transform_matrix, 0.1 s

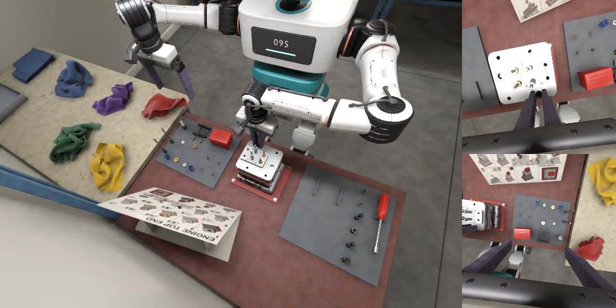R 383 -286 359, 0 0 -100, 0 -100 0, 128. L 364 14 166, 0 0 -100, -4 -100 0, 15. Base. Camera 724 209 866, -35 -34 -88, -47 87 -15
right matrix: 1.000 0.000 0.001 0.383 0.000 -1.000 0.001 -0.286 0.001 -0.001 -1.000 0.359; gripper: 0.128
left matrix: 0.999 -0.042 0.003 0.364 -0.043 -0.999 0.001 0.014 0.003 -0.001 -1.000 0.166; gripper: 0.015
base: 0.000 0.000 0.000

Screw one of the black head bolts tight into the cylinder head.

right matrix: 1.000 0.000 0.001 0.383 0.000 -1.000 0.001 -0.285 0.001 -0.001 -1.000 0.359
left matrix: 0.890 0.456 0.003 0.365 0.456 -0.890 0.003 0.014 0.004 -0.002 -1.000 0.171
